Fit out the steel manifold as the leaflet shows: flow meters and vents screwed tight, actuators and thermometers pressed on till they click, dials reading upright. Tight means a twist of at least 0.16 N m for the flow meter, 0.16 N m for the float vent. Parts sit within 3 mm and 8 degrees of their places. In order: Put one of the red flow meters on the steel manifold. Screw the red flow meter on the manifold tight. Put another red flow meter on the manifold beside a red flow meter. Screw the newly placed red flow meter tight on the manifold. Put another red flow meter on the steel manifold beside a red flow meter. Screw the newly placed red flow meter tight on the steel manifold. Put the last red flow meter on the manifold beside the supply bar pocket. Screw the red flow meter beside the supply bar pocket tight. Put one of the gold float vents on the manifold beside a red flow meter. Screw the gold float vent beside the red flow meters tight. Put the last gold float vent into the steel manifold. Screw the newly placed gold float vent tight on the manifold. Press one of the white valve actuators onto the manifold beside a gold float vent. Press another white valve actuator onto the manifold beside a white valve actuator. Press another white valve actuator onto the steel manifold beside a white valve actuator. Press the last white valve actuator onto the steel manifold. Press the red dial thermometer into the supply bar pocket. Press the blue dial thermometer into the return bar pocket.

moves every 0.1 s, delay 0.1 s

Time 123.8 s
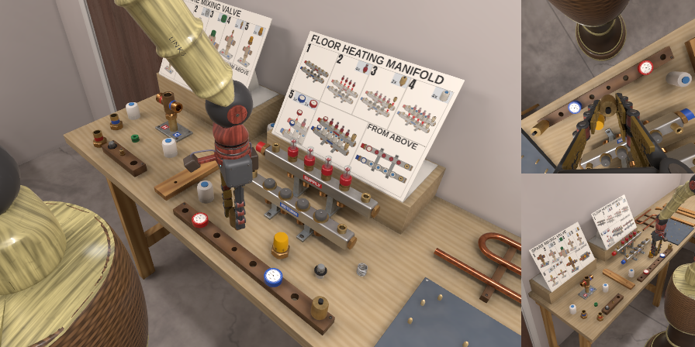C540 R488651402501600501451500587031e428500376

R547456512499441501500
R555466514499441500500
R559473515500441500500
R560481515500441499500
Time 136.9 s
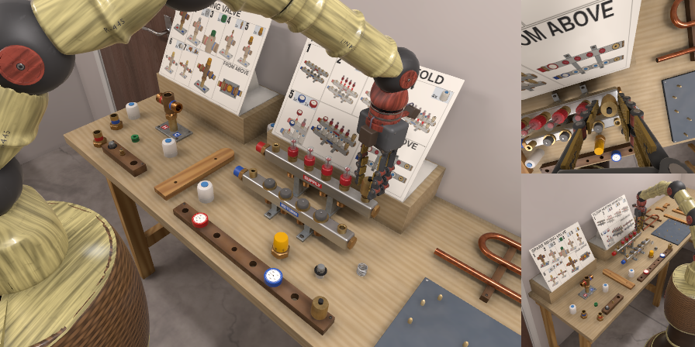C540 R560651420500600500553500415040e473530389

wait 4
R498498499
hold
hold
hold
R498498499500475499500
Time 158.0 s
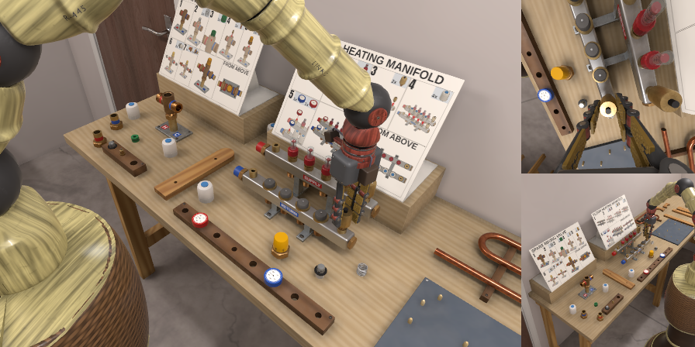C540 R544660403500600500591500542031e466523382

R498499500500565500500
R498498500500565499500
R498498500500565500500
R498498500501565500500
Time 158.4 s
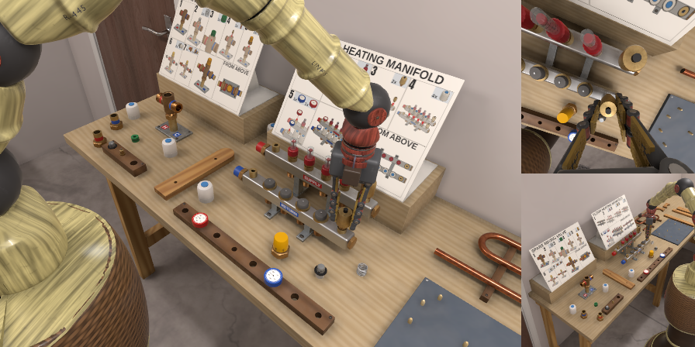C540 R544660403500600500589500455031e466523382

R498498500500551499500
R499498500500527500500
R499497500500508500500
hold
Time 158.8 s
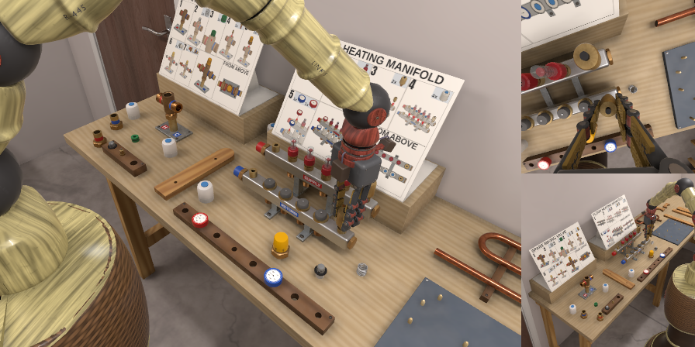C540 R544660403500600500550500414031e466523382

hold
R499498499500500500510
R499498499500500500509
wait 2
R498498499
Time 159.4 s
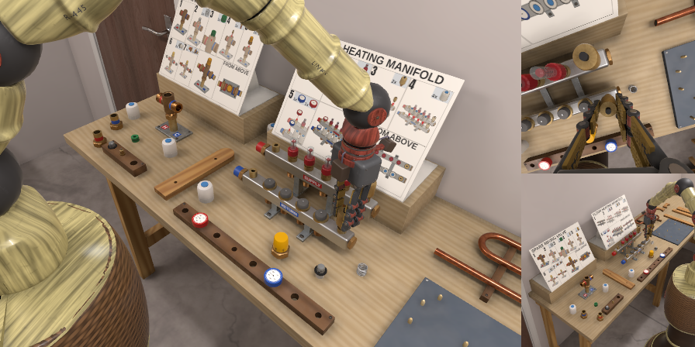C540 R544660403500600500550500414034e466523382

hold
R498498500500496500500
R498498500500476500500
R499498500500453500500
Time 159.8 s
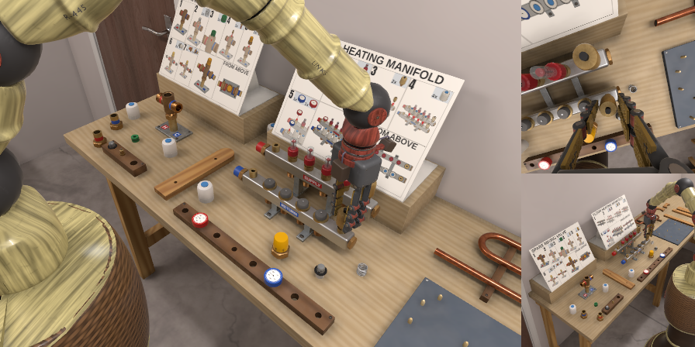C540 R544660403500600500552500414040e466523382

R499498499500439499500
R499498499500437500500
R498498499500437500500
R499498500500437500500
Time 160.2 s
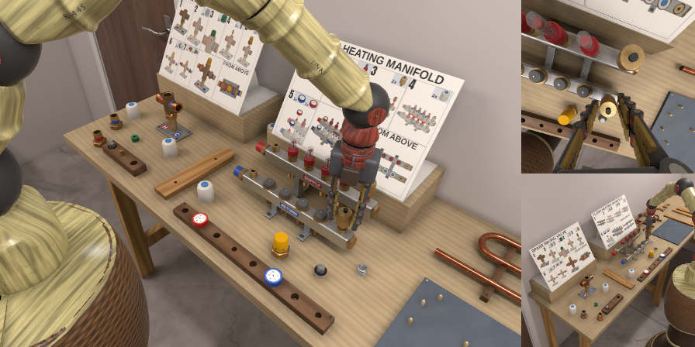C540 R544660403500600500596500472040e466523382

R499498500500436500500
R499498499500436500500
R498499499500437500500
R498499499500437500500
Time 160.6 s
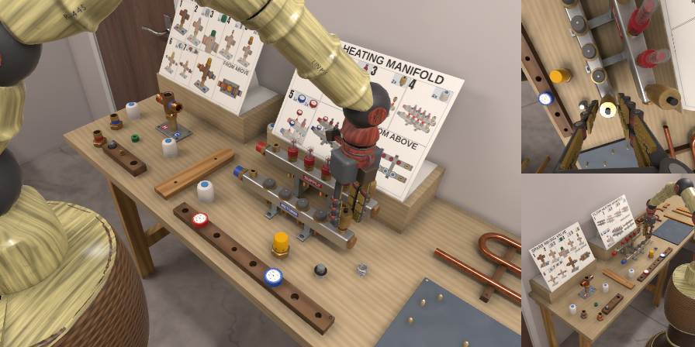C540 R544660404500600500582500557040e466523382

R499498500500437500500
R499497500500437500500
R499498499500437500500
R498498499500437500500
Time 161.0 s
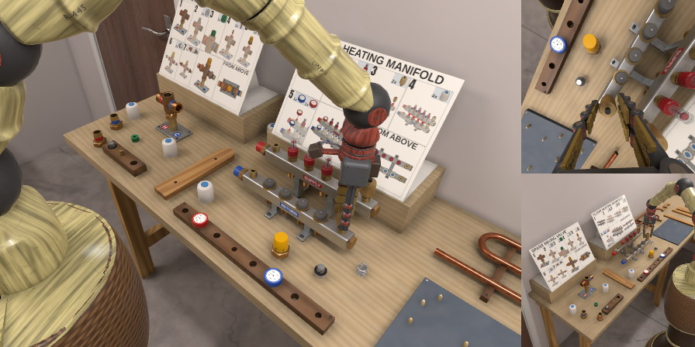C540 R544660404500600500508500600040e466523382

R498498499500436499500
R499498499500436499500
R499498499500437500500
R499498500500437500500
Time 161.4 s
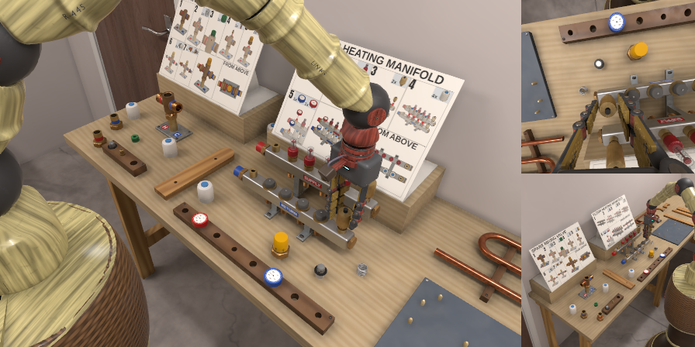C540 R544660403500600500428500569040e466523381

R499498500500437500500
R498498500500437499500
R498498499500437499500
R498498499500436499500
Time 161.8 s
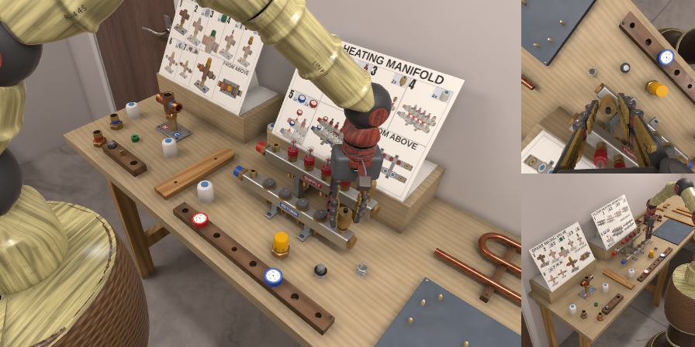C540 R544660404500600500401500488040e466523381

R499498499500436500500
R499499500500437500500
R499499500500437499500
R498498499500440499460
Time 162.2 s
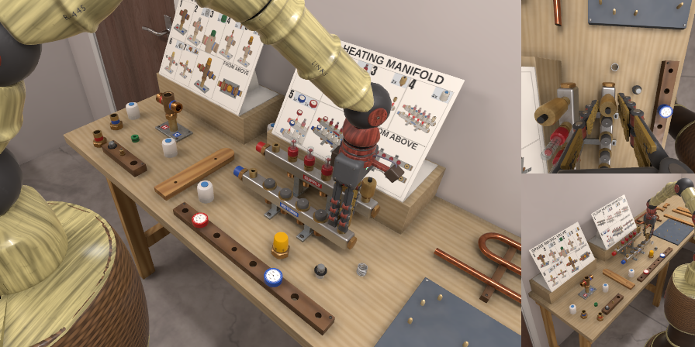C540 R544660404499600500447500416040e466523381

R498497499500459499500
R498498499500480500500
R499499500500494500500
R499498500500503500500
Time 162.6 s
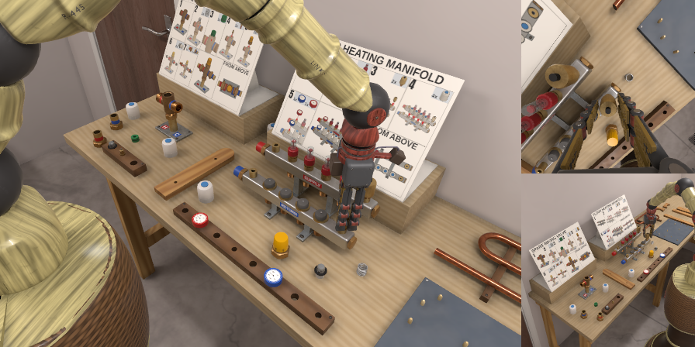C540 R544660403500600500504500400040e466523381

R499498499500525500500
R498498499500548500500
R498498499500561500500
R498498499500563500500
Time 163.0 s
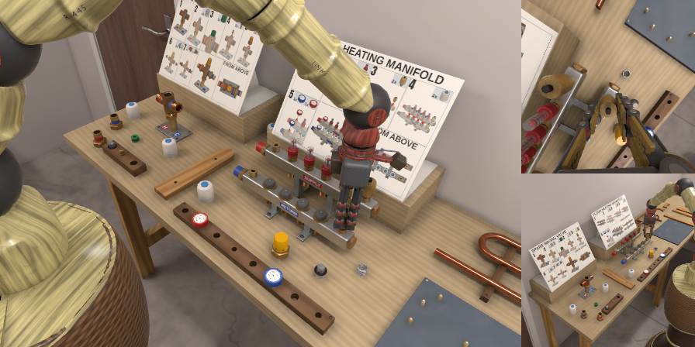C540 R544660404500600500472500404032e466523381

R498498499500563500500
R498498499500564500500
R498498499501564500500
R498498500501564500500
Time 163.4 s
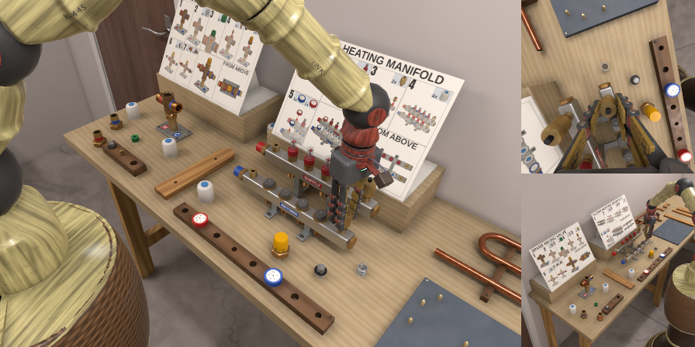C540 R544660403500600500408500460031e466523382

R498498500501564500500
R498498500500564500500
R498498500500563500500
R498498500501563500500
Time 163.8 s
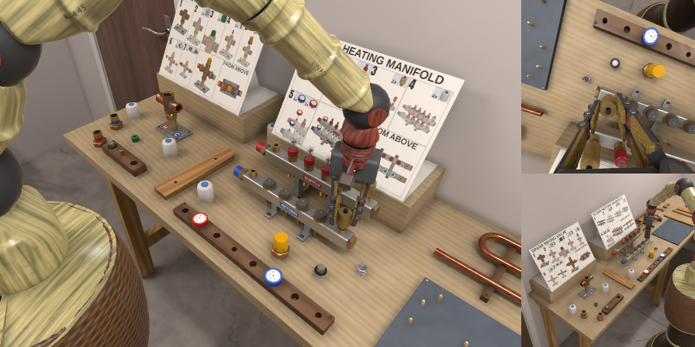C540 R544660403500600500412500547031e466523382

R498498500501564500500
R498498500501564500500
R498498500501564500500
R498498500501564500500
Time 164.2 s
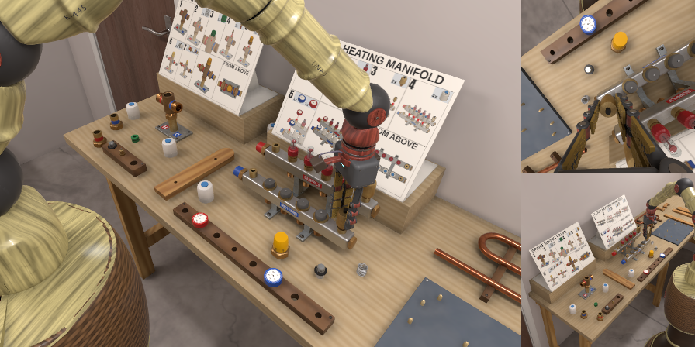C540 R544660403500600500481500598031e466523382

R498497500501564500500
R498497500501563500500
R498497500501563500500
R498497500501564500500
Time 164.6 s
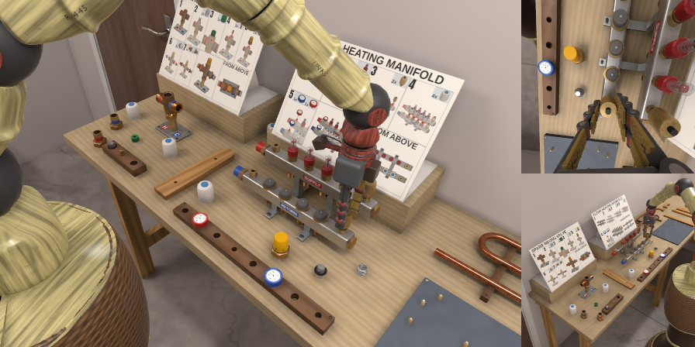C540 R544660403500600500564501577031e466523382

R498497500501564500500
R499497500501564499500
R499497500500564499500
R499497500500564499500
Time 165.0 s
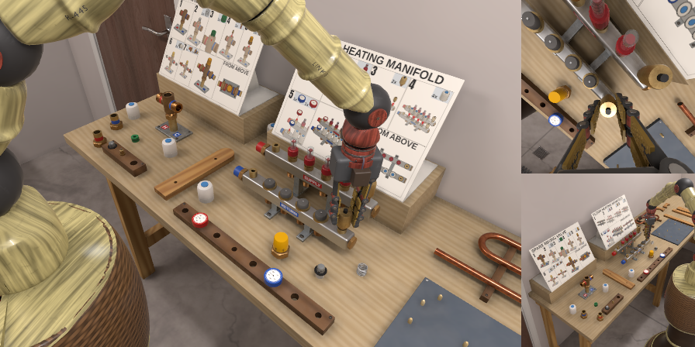C540 R544661403500600500600500499031e466523382

R499497500500563499500
R499497500500560499510
R498497499500542499509
R498497499500521499500
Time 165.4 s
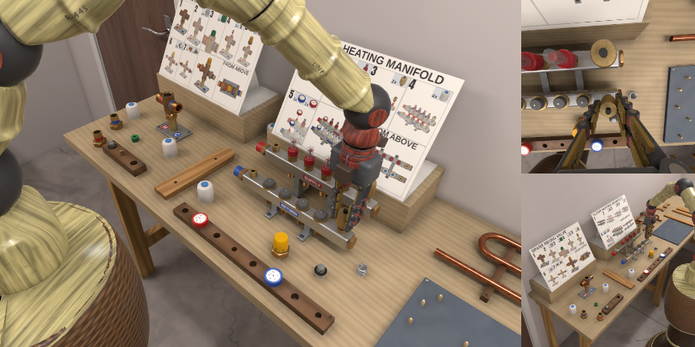C540 R544661404500600500563500423031e466523382

hold
R499498500500501500500
hold
hold
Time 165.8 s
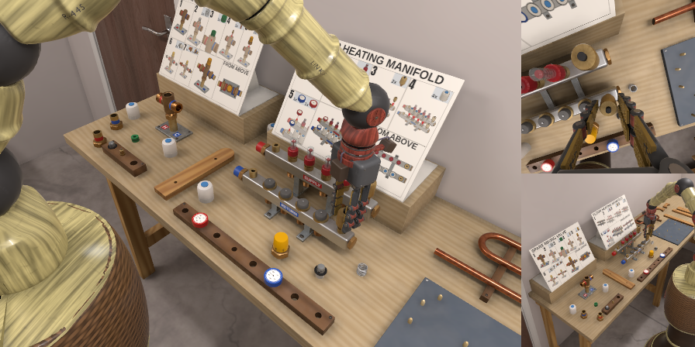C540 R544660404500600500548500412040e466523382

hold
R498498499
hold
hold
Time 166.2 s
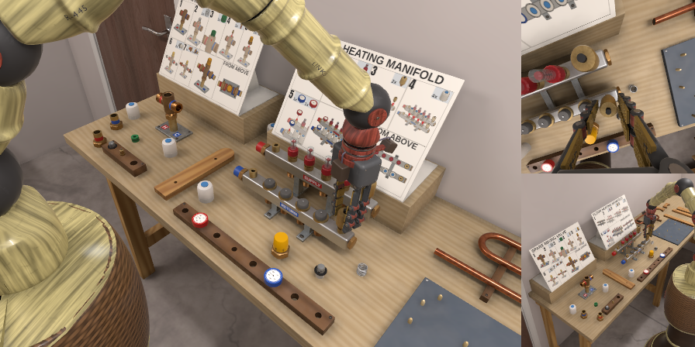C540 R544660404500600500548500412040e466523382

hold
R499498499500475500500
R499498499500450500500
R499498499500437500500
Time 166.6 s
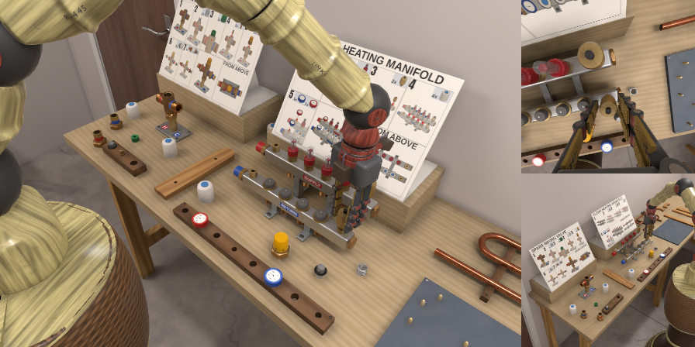C540 R544660403500600500565500424040e466523382

R498498500500437500500
R498498500500437499500
R498498500500436499500
R498498499500436500500
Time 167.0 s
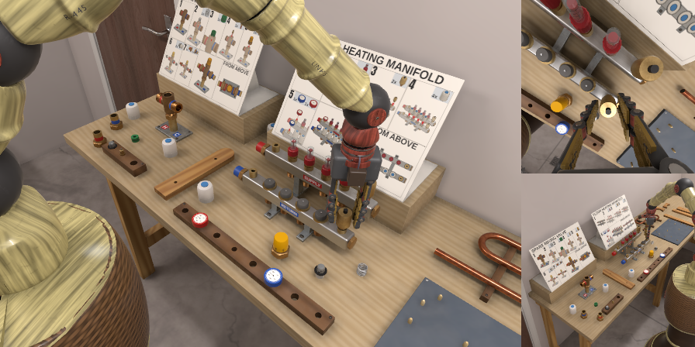C540 R544660404500600500600500503040e466523382

R499498499500437500500
R499499499500437500500
R499498499500436500500
R499498499500436500500
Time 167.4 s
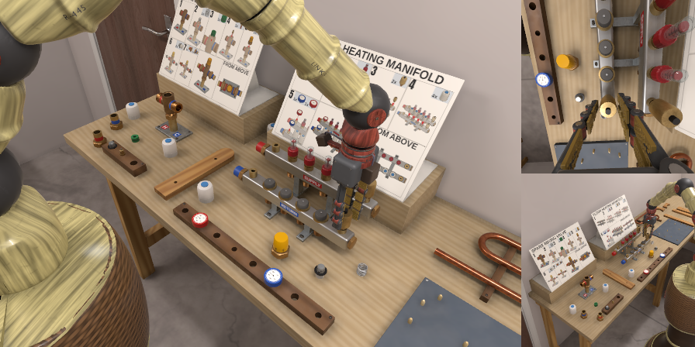C540 R544660404500600500561500579040e466523381

R499498499500437500500
R498498499500437500500
R498498500500436499500
R499498500500436499500
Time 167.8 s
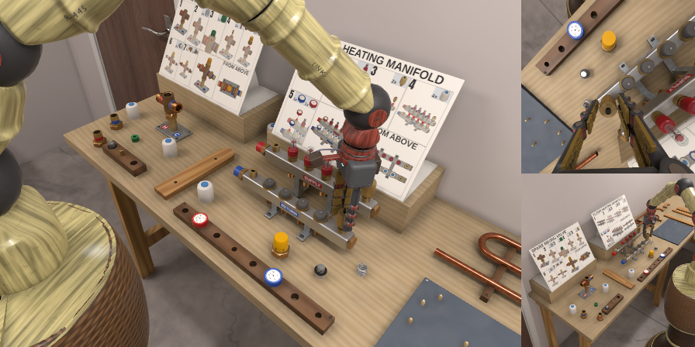C540 R544660403500600501466499594040e466523381

R499498500499436499500
R499498499499437500500
R498498499500437500500
R498498499500437500500
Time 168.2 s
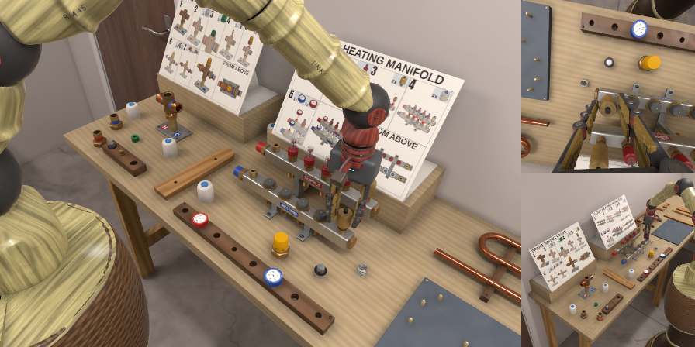C540 R544660404500600500410500543040e466523382

R499498499500436500500
R499498500500436500500
R499498500500436500500
R499498500500437499500
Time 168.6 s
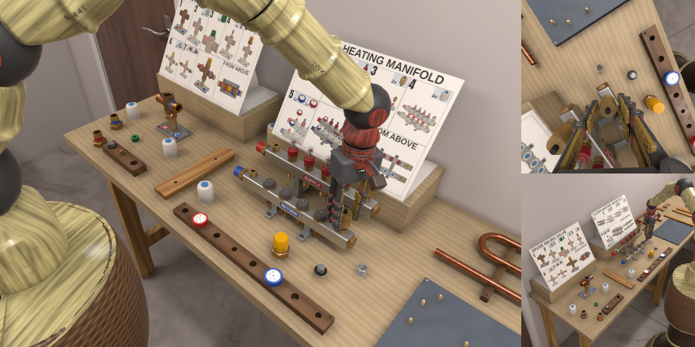C540 R544660403499600500410499457040e466524382

R498498499500437499500
R498498499500437500500
R498498499500440500460
R499498500500458500500
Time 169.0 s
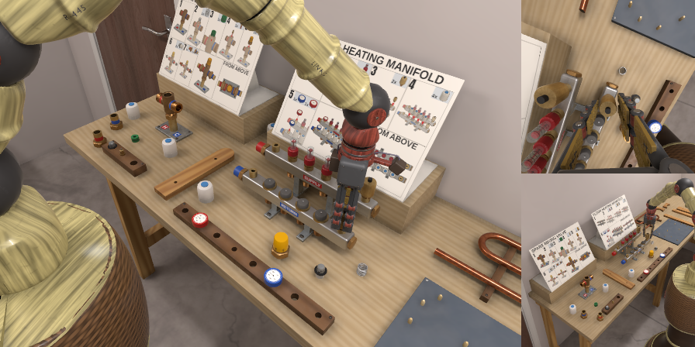C540 R544660403500600500476500403040e466523382

R499498500500479500500
R499498500
R498498499500503500500
R498498499501525500500
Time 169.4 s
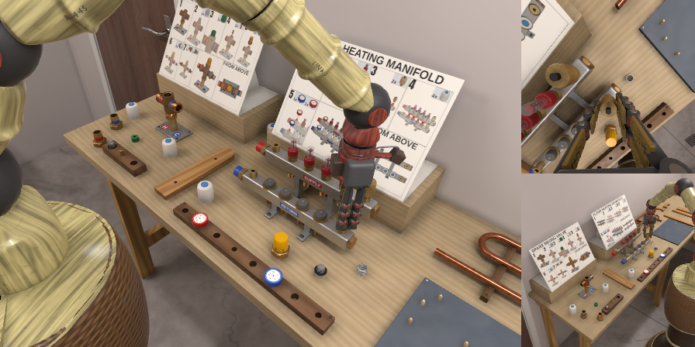C540 R544660404500600500504500400032e466523382

R498498499500548500500
R498498499500561500500
R498498500500563500500
R498498500500564500500
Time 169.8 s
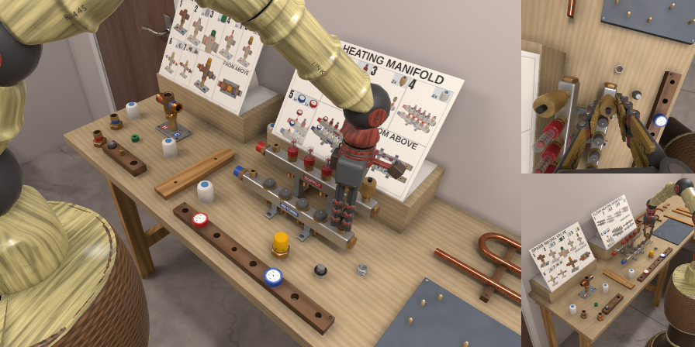C540 R544660403500600500443500418031e466523381

R498498500500564500500
R498498500500564500500
R498498500501563500500
R498498500501563500500
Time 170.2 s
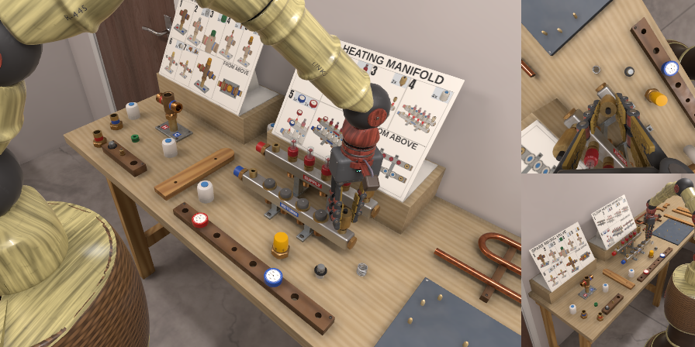C540 R544660403500600500400500493031e466523382

R498498500501564500500
R498498500500564500500
R498498500500564500500
R498498500501564500500
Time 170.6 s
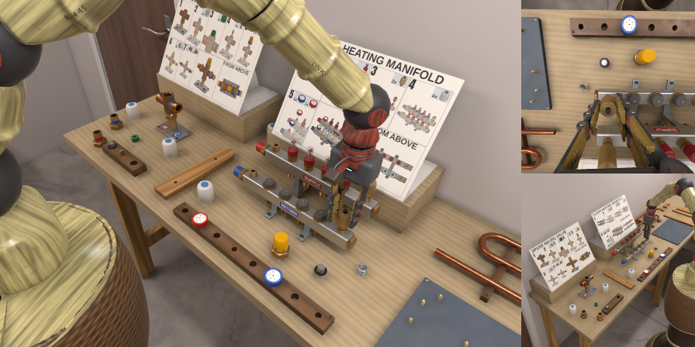C540 R544661403500600500432500573031e466523382

R498498500501564500500
R498498500500563500500
R498498500500563500500
R498498500501564500500
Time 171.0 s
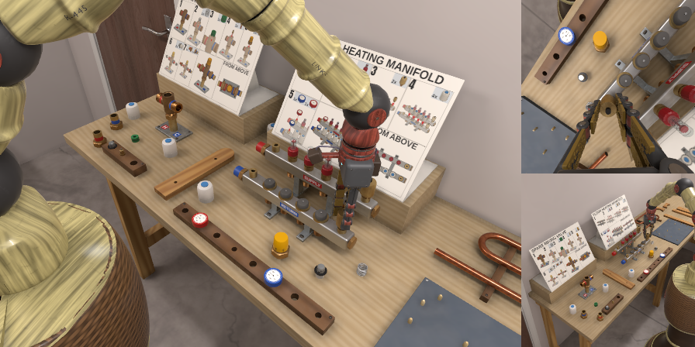C540 R544661403500600500524500597031e466523382

R498498500501564500500
R498498500501564500500
R498498500501564500500
R499498500501564500500
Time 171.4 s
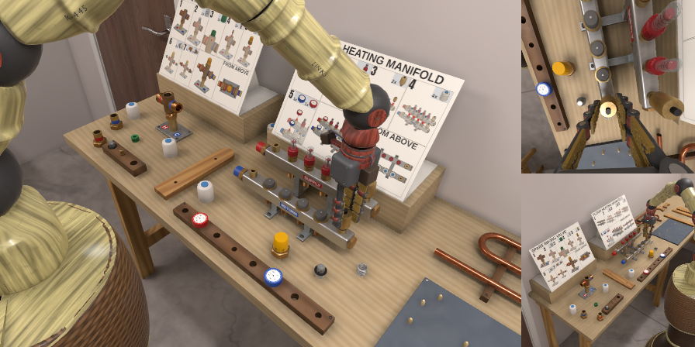C540 R544661403500600500586500551031e466523382

R499498500500563500500
R498498500500563500500
R498498500500564500500
R498498499500564500500
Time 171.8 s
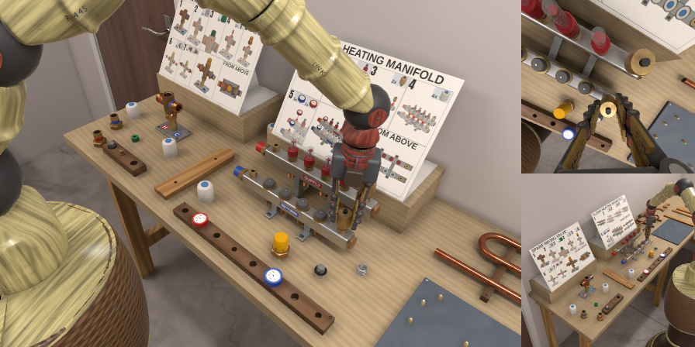C540 R544661403500600500594500466031e466524382

R498498499500560500510
R498498499500541500509
R498498499500521500500
hold
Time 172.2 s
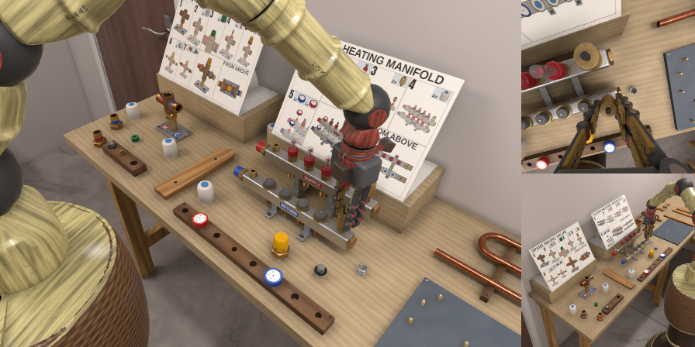C540 R544661404500600500550500414031e466523382

hold
hold
hold
hold
R499498500
